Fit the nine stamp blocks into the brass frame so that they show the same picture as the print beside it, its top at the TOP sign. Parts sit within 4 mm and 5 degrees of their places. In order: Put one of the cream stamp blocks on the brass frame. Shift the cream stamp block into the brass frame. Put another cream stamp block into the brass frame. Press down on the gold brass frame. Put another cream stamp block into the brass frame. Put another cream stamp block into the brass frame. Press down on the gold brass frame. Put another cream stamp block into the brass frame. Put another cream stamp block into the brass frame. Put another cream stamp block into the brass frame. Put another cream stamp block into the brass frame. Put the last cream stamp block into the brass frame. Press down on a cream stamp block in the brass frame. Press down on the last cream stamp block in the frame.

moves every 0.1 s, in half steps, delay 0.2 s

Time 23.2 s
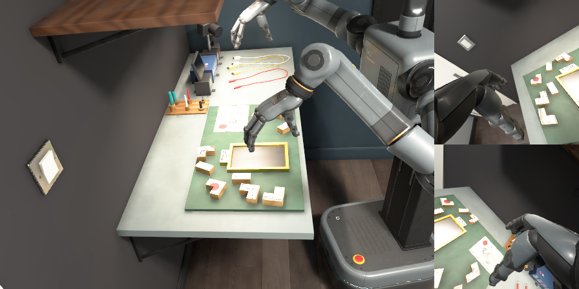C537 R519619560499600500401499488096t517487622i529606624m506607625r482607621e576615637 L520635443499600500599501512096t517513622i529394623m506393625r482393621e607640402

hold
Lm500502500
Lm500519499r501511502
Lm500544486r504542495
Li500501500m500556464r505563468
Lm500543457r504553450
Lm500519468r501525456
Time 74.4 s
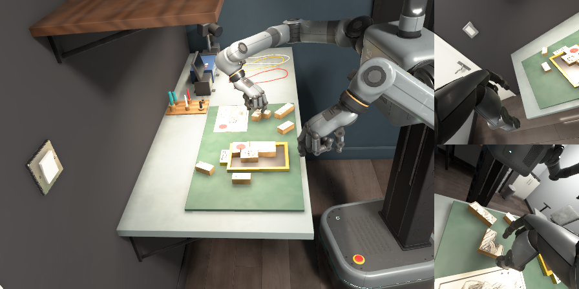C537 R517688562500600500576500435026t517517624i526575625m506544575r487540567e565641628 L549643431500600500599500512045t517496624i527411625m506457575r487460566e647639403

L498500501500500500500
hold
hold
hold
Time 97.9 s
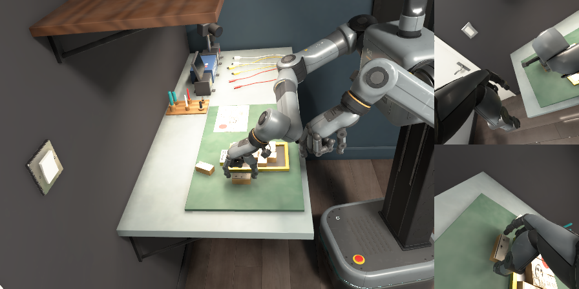C537 R498694476500600500404500530038t517509623i527582625m506544575r487541567e551649556 L549643431500600500599500512045t517496624i527411625m506457575r487460566e647639403

Rt501512500i499488499m500500497r500500497
Rt501519498i498479497
Rt501520498i498480497m500500497r500500497
R500498500t502522497i498479496m500500497r500500497
R500488500i498478496m500500497r500500497
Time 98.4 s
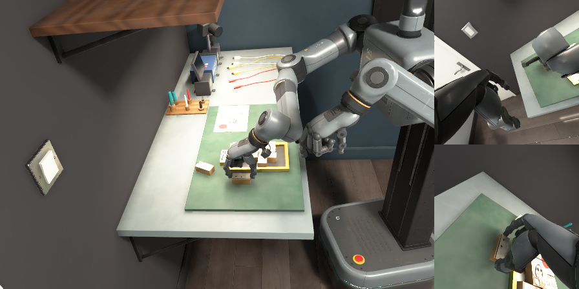C537 R498694476500600500404500530034t516511624i527580625m506544572r487541564e551648556 L549643431500600500599500512045t517496624i527411625m506457575r487460566e647639403

R501474502m500500497r500500497
R502452508t504521497m500500497r500500497
R505436515500498500500e486462525
R516450541500496500500m500500497r500501497e478462554
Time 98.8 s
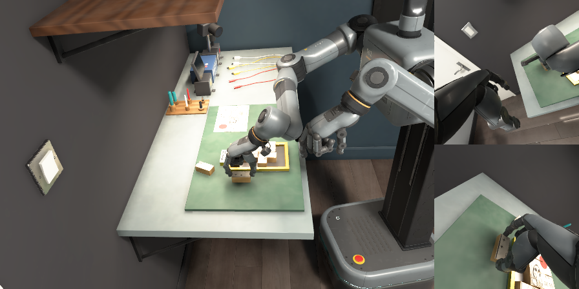C537 R498690476500600500404500530034t515512624i527580625m506544569r487541560e550647557 L549643431500600500599500512045t517496624i527411625m506457575r487460566e647639403

R525474564500496500500e480486577
R525496568
R520508557501498497500t504521497m500501498r500501499
R512514534
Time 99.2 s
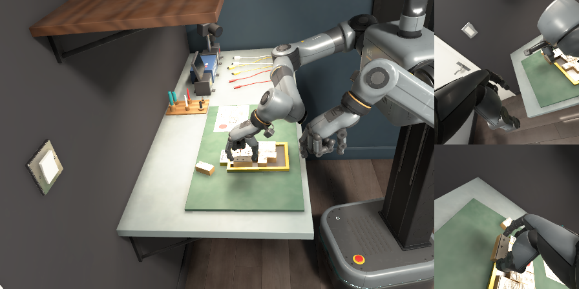C537 R502681486499600500404499527034t515512624i527580625m506544565r487542557e546643570 L549643431500600500599500512045t517496624i527411625m506457575r487460566e647639403

R505514511500498500500
R503510501
hold
R500502500
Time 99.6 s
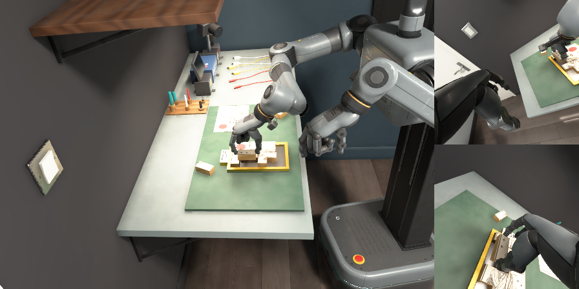C537 R504684492499600500403500526035t515512624i527580625m506545564r486542557e546645576 L549643431500600500599500512045t517496624i527411625m506457575r487460566e647639403

hold
hold
hold
hold
R502500499501502502500t505521497
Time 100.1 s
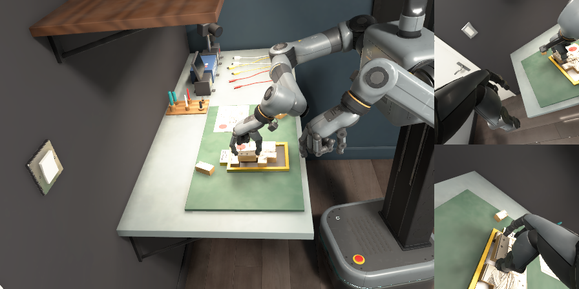C537 R504684492500600500403500526035t515512624i527580625m506545564r486542557e546645576 L549643431500600500599500512045t517496624i527411625m506457575r487460566e647639403

R505502497501504506500
R507504496503504510500
R505506497502502513500
R504506498501502511500
R503506501502500508500
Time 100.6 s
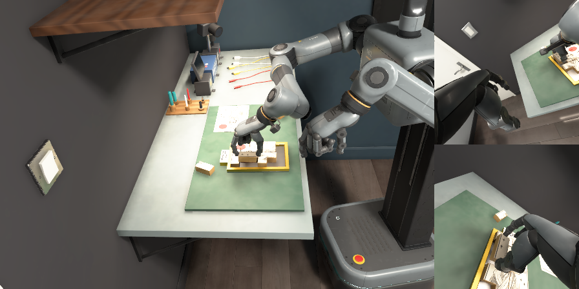C537 R505685491494600501404494528035t517511624i527580625m506545564r486542557e546646574 L549643431500600500599500512045t517496624i527411625m506457575r487460566e647639403

R503506501501500506500
R503506501
R504504500500500500500
hold
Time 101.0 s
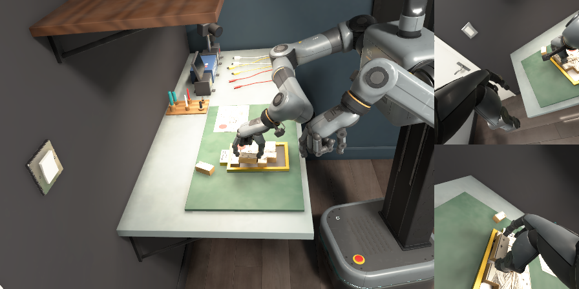C537 R505686491488599502405488529035t517511624i527580625m506545564r486542557e546646574 L549643431500600500599500512045t517496624i527411625m506457575r487460566e647639403

R502502499500500496500
R498504501498500492500
R496506502499500489500
R496506504499500489500
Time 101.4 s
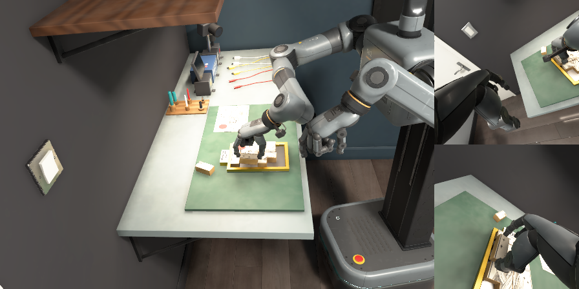C537 R506687491490599502405490529035t517511624i527580625m506545564r486542557e546647574 L549643431500600500599500512045t517496624i527411625m506457575r487460566e647639403

R497506504498500492500
R497508504498500492500
R497506504
R501506502
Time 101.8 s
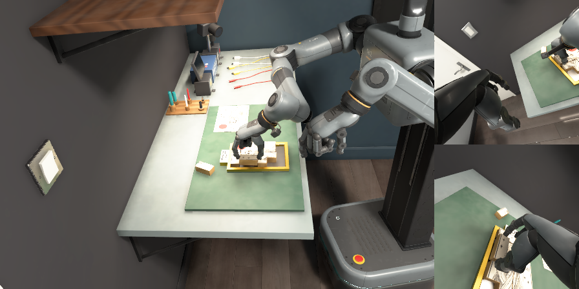C537 R505689492498600500404498529035t517511624i527580625m506545564r486542557e547648575 L549643431500600500599500512045t517496624i527411625m506457575r487460566e647639403

hold
hold
R500500500
hold
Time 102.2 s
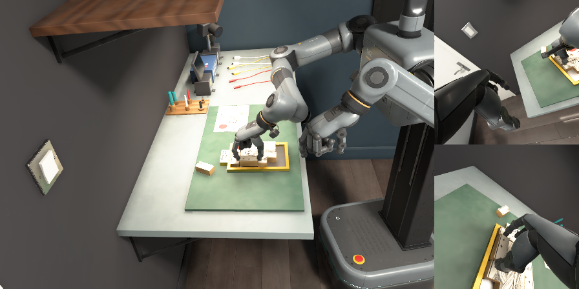C537 R505690492499600500404499529035t517511624i527580625m506545564r486542557e547648575 L549643431500600500599500512045t517496624i527411625m506457575r487460566e647639403

hold
Rt501511499i499489499
R500498500t501500500i500499500
Rt500499500i500501500
R500498500t500499500i500502500
Rt500499500i500502500
Rt500496500i501505500m500499503r500499502
Rt500494500i501506500m500500506r500499505
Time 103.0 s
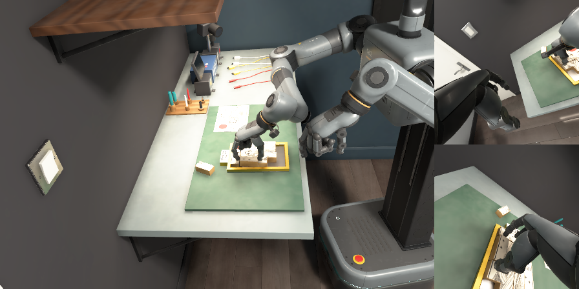C537 R505690492499600500404499528037t517510624i527582625m506545564r486542557e547648575 L549643431500600500599500512045t517496624i527411625m506457575r487460566e647639403

Rm500500506r500498507
Rm500500506r500498506
Rt500499500m500500505r500499505
Rm500500504
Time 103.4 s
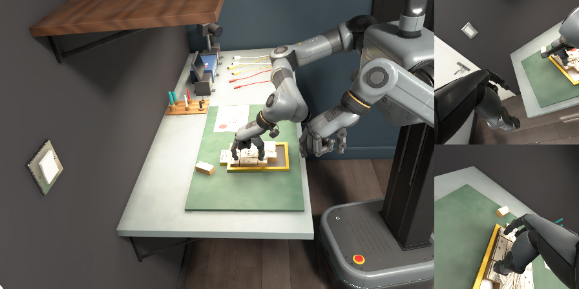C537 R505690492499600500404499528046t517504624i527588625m506544569r487541562e547648575 L549643431500600500599500512045t517496624i527411625m506457575r487460566e647639403

Rm500500503
Rr500500501
R500498500
hold
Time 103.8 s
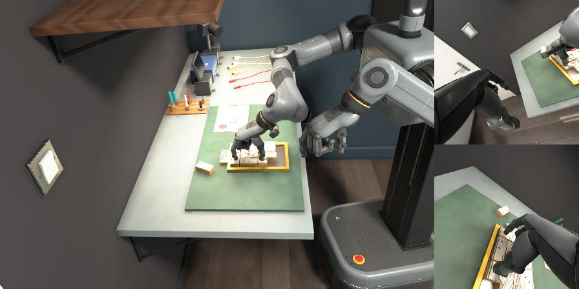C537 R505690492499600500404499528046t517503624i527588625m506544575r487540566e547648575 L549643431500600500599500512045t517496624i527411625m506457575r487460566e647639403

R500496500
R500492500
R500484500e497486504
R498478501500498500500
R496474500500496500500
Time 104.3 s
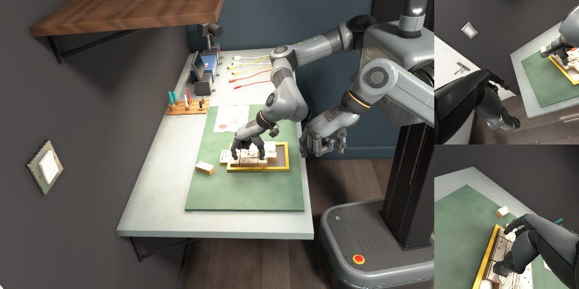C537 R505688492499600500404499528046t517503624i527588625m506544575r487540566e546647575 L549643431500600500599500512045t517496624i527411625m506457575r487460566e647639403

R480480501500482500500
R454490498499462498500
R431498496499442498500
R415500495499426498500
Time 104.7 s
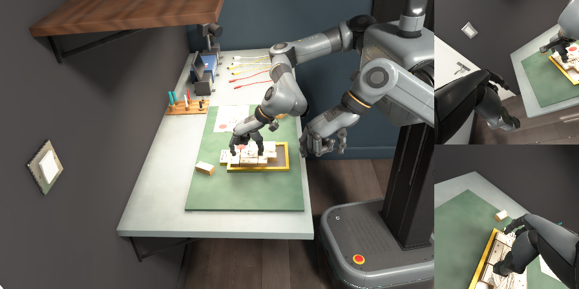C537 R502684492499600500402499518046t517503624i527588625m506544575r487540566e546644578 L549643431500600500599500512045t517496624i527411625m506457575r487460566e647639403

R405500498500418500500e498480528
R403500497498416501500
R411504495497424499500
R427510496497438499500
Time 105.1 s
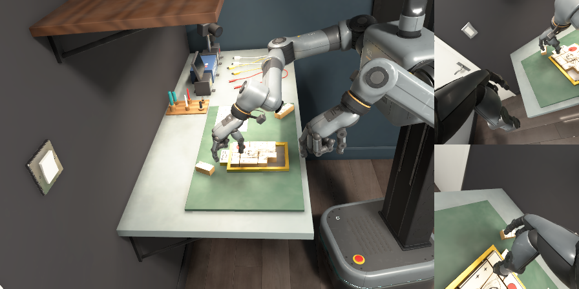C537 R486684491501600501404501471046t517504624i527588625m506544575r487540566e545641582 L549643431500600500599500512045t517496624i527411625m506457575r487460566e647639403

R449516496496458502500
R477520498496480502500
R496518500
hold
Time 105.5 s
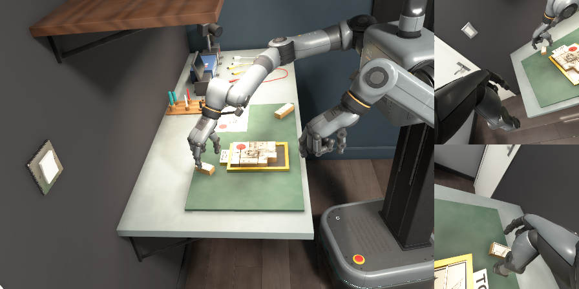C537 R469686490501600500429501430046t517504624i527588625m506544575r487540566e545640575 L549643431500600500599500512045t517496624i527411625m506457575r487460566e647639403

R500504500501500502500
hold
R500500500500500500500
hold
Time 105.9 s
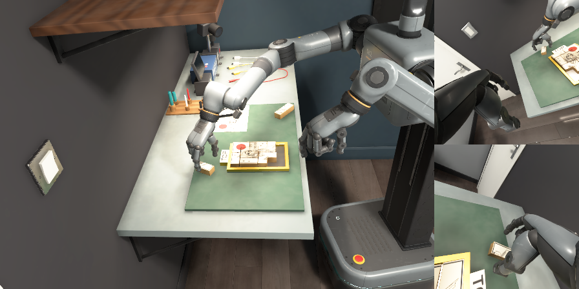C537 R469688490500600500429500429046t517504624i527588625m506544575r487540566e545641575 L549642431500600500599500512045t517496624i527411625m506457575r487460566e647639403

hold
hold
R500508500t500505500i499495500
R499514498500498500500t500510500i499489500
R499520498t500511500i499488500
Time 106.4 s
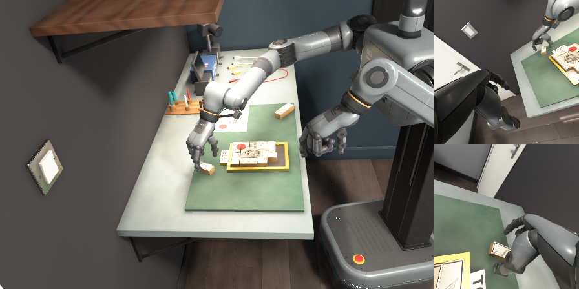C537 R469688490500600500429500429046t517504624i527588625m506544575r487540566e545641575 L549643431500600500599500512045t517496624i527411625m506457575r487460566e647639403

R500524500t500509500i500495500
R500522500t500502500i500497500
R500514500t500501500
Rt500501500i500498500
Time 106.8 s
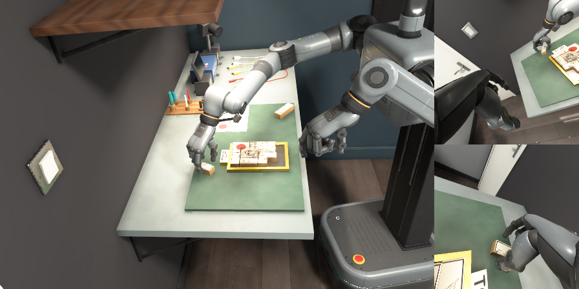C537 R469693490500600500430500429029t517515624i526577625m506544575r487540566e546644574 L549643431500600500599500512045t517496624i527411625m506457575r487460566e647639403

Rt500501500i500497500
Rt500507499i499491498m500500498r500501499
Rt500502500i500500499m500499500r500501500
Rt500502500i500498500m500500501
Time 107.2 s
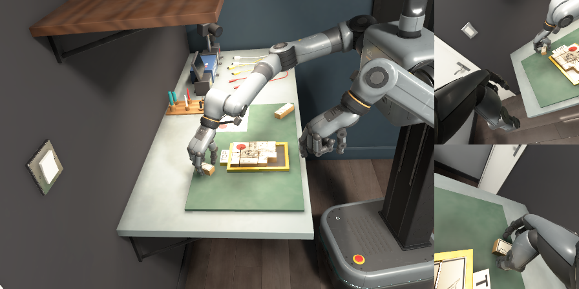C537 R469694490500600500430500429027t517516624i526575625m506544575r487540566e546644574 L549643431500600500599500512045t517496624i527411625m506457575r487460566e647639403

Rt500505500i500495501m500500501r500500501
Rt500511500i499490501
Rt500511500i499491500
Rt500504500
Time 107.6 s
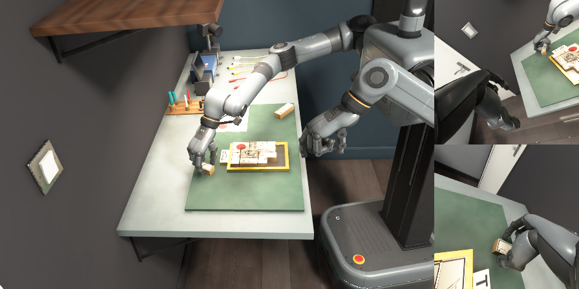C537 R469694490500600500430500429019t517521623i526569625m506544575r487541567e546644574 L549643431500600500599500512045t517496624i527411625m506457575r487460566e647639403

Rt501505499i499492498m500500499r500500499
R500502500t502513496i499485494m500500497r500500497
Rt502520494i498479492
R501498502t503520494m500500497r500500497
